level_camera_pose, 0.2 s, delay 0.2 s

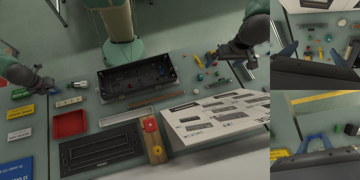R -500 646 239, 0 100 0, 95 0 30, 45. L 349 562 315, 0 100 0, -100 0 2, 110. Camera 665, -8 94 34, 100 8 0
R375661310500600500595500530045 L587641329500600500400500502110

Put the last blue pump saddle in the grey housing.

R387648312500600500590500544035 L587640329
